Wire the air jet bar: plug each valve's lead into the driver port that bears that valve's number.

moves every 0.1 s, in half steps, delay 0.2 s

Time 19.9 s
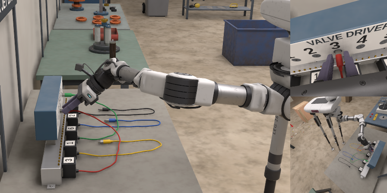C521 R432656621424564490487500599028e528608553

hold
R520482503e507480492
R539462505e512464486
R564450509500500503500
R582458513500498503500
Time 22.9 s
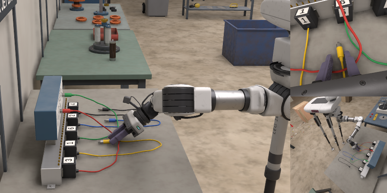C521 R471687626423561483479500598028e527616553

R485506504
hold
hold
R499502498500500500472
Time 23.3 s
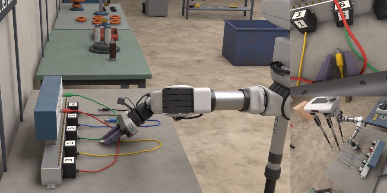C521 R467688626423561483479500598028e527617554

hold
hold
hold
hold
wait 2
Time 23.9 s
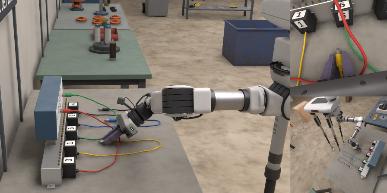C521 R467688626423561483479500598014e527617554

hold
R522490503
R542474506
R535438506e506460495
R517410502e511440492
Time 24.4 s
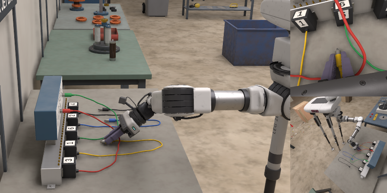C521 R472686627423561483479500598013e527616553

R507394500
R503392500
R498394497
R490398487
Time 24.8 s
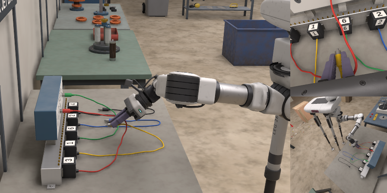C521 R474665627423561483479500598013e530604551

R471410469500502500500
R453430448500504500500
R439458433500506500500
R430480425498506501500e529496445
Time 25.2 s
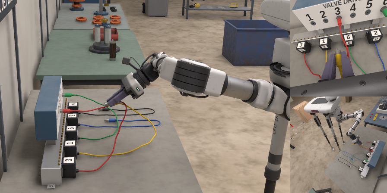C521 R469646621423562484480500598013e535595543

R426494423500506503500e525504451
R427500425501506502500e523510455
R431512429500506500500
R434524437500506500500
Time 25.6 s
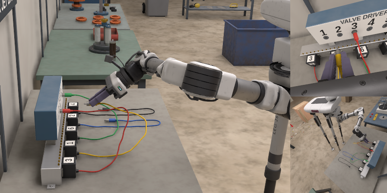C521 R453644605422561488484500599013e541595533

R450540458
R467550477
R483548491
R490534497
